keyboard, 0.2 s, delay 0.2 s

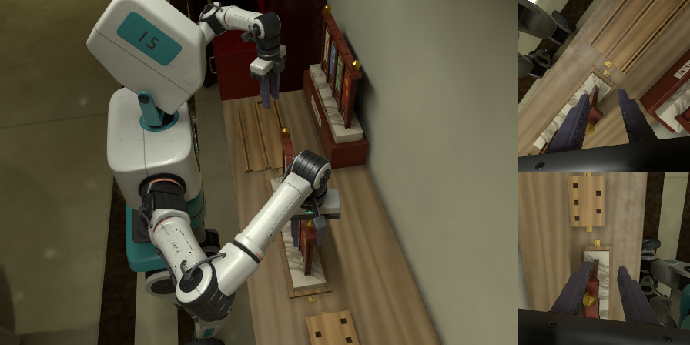R 67 894 548, 0 100 0, -100 0 0, 44. L -11 894 1072, 0 100 0, 55 0 84, 44. Base. Camera 2029, -4 76 65, 100 6 0

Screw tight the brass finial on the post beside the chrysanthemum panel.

esc
